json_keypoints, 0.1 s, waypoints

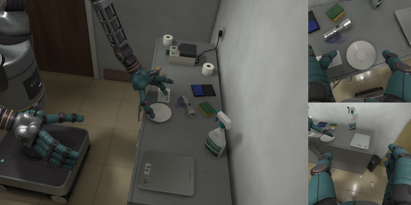R 572 -382 255, 89 19 -42, 25 -96 11, 202, tips 0 -119 232, 37 116 235, 0 116 235, -37 116 235. L 867 70 91, 62 -15 -77, -21 -98 2, 175, tips 0 103 232, 37 -164 207, 0 -101 234, -37 -164 207. Camera 950 -974 1157, -7 69 -72, 98 17 7
{"right": {"points": [465.5, -404.3, 306.0, 543.9, -275.4, 243.4, 600.1, -488.5, 267.4], "thumb": [0.0, -119.0, 232.1], "index": [36.8, 116.3, 234.7], "middle": [0.0, 116.3, 234.7], "ring": [-36.8, 116.3, 234.7]}, "left": {"points": [792.6, 88.0, 183.3, 846.2, -25.4, 92.6, 887.8, 165.5, 89.1], "thumb": [0.0, 103.2, 232.1], "index": [36.8, -164.3, 206.6], "middle": [0.0, -100.5, 234.5], "ring": [-36.8, -164.3, 206.6]}}

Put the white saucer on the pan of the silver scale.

{"right": {"points": [465.0, -403.9, 306.5, 543.1, -274.7, 243.9, 599.9, -487.7, 268.0]}, "left": {"points": [800.3, 71.7, 151.8, 857.6, -37.6, 58.4, 892.4, 154.9, 59.2], "thumb": [0.0, 103.1, 231.3], "index": [36.9, -164.3, 206.7], "middle": [0.0, -100.9, 234.4], "ring": [-36.9, -164.3, 206.7]}}
